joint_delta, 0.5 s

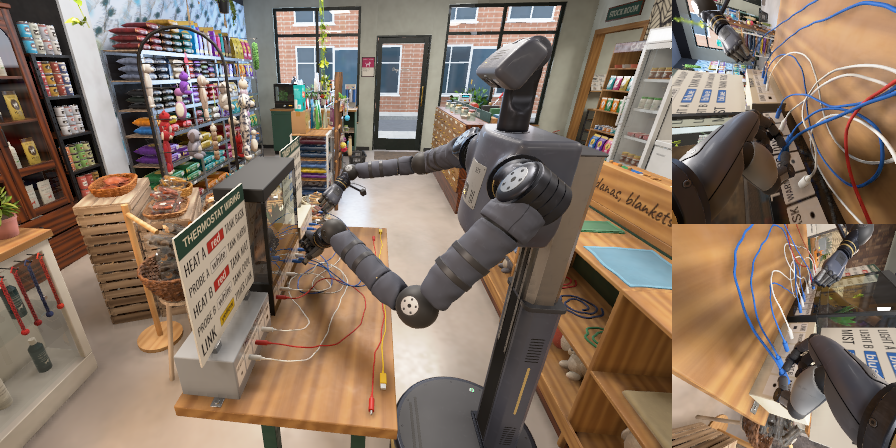R joints 38 62 -42 67 120 -55 -127, 601 -440 961, 64 0 -77, 1 100 0, 1, tips 18 35 106, 18 57 108, 7 45 62, -10 43 55, -22 42 51. L joints 37 11 -46 89 36 -55 -57, 603 -43 959, 64 1 -77, 0 100 0, 1, tips 18 -35 107, 19 -57 108, 7 -46 62, -10 -44 55, -22 -42 51. Torso joints 800. Base. Camera 388 901 1526, 10 -91 -41, -99 -11 0

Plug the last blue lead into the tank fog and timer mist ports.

R551431485378477420446499t501510495i502491495m500500499r500500500l501500500 L527478482423517494473499t501490494i502510493m500500500r500500500l500500500 B500500500
